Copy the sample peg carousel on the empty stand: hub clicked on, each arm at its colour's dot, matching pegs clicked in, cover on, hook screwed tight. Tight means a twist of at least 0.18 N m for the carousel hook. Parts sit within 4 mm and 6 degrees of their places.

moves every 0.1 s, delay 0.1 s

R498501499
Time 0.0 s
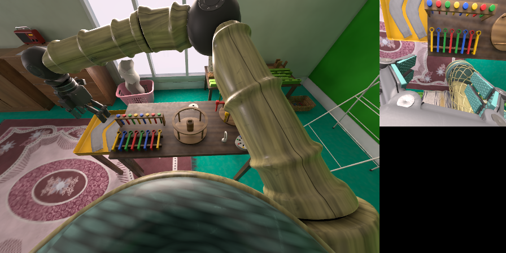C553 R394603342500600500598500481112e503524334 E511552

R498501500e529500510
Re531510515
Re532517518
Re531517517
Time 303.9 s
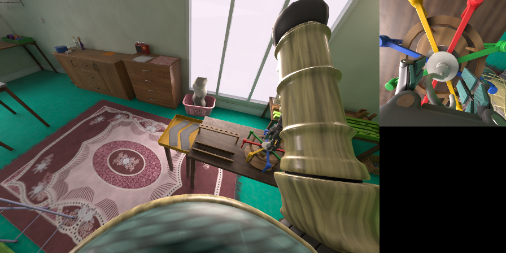C546 R634676377500600500489500401080e570518357 E492546

R499501500500447500500
R500500500499447500500e529487485
R500500500499447499500
R499501500500447499500
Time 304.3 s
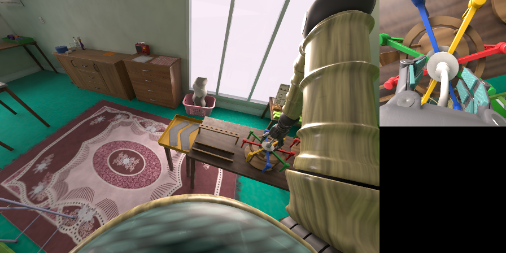C546 R633676377500600500565500424080e584512351 E492546

R499501500500447500500
R500500499500447500500e525493485
R500500500500447500500
R499501500499447499500
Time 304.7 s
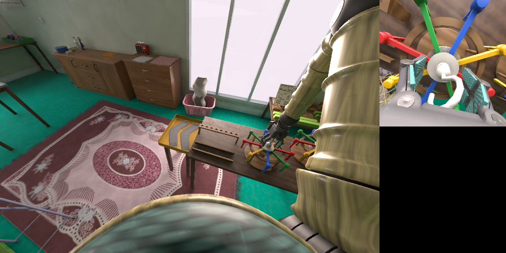C546 R633676377500600500600500495080e597509344 E492546

R499500500500447499500
R500500499500447499500
R500501499500447500500
R500501500500447500500
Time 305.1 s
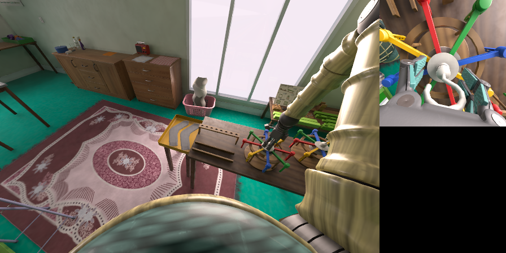C546 R633676377500600500572500569080e608508338 E492546

R500501500500447499500
R499500500500448499500
R499500500499447499500e520500485
R499500500500447499500
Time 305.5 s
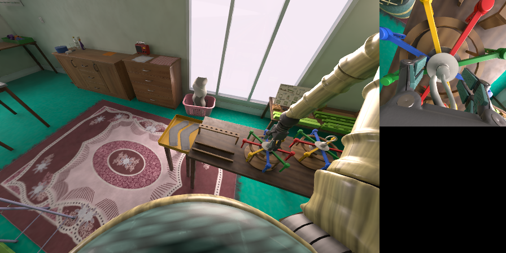C546 R633676377500600500499500600080e619509332 E492546

R500501500500448499466
R500501499500450500500
R500500499499453500500
R499500500500461500500e519504484
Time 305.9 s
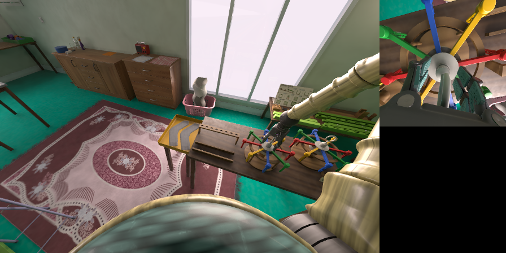C546 R634676377500600500428500570050e630511324 E492546

R499501500500471499460
R499501500500484499460
R499500500500495500465
hold
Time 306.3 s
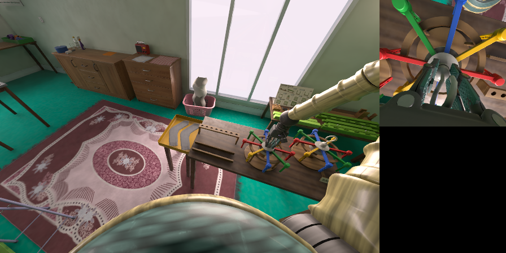C546 R634676377500600500408500539027e636513320 E492546

R499500500500502500500
R499500500500512500500
R499500500500524500500
R499500500501536501500
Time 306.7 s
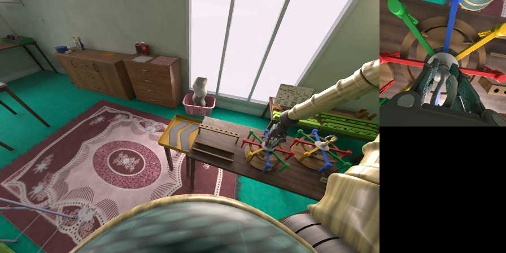C546 R633676377500600500414500550027e635513321 E492546

R499500499501545501500
R499500499500550501500
R499500499500553500500
R499500499500554500500
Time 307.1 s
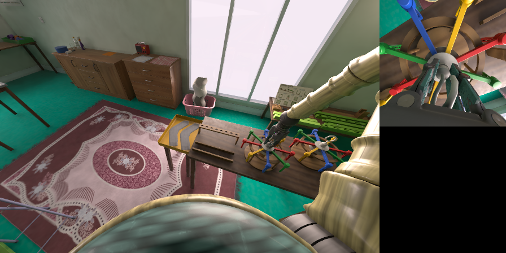C546 R633676377500600500466500594027e626510327 E492546

R499500499500554500500
R499500499500554500500
R499500499500554500500
R499500499500554500500
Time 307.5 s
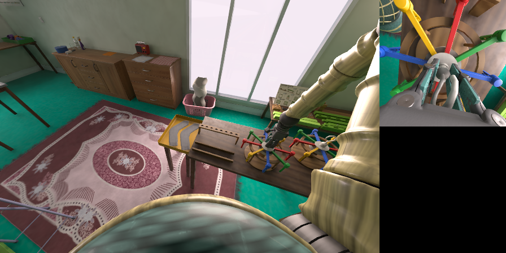C546 R634676377500600500546500589027e615508334 E492546

R499500499500554500500
R498500498500554500500e471497514
R498500498500554500500
R498500498500554501500
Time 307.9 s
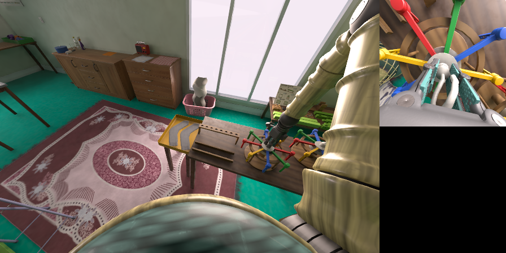C546 R634676377500600500596500527027e605508340 E492546

R498501498500554501500e470501515
R498501498500554501500
R497501498500555501500
R497501498500554501500
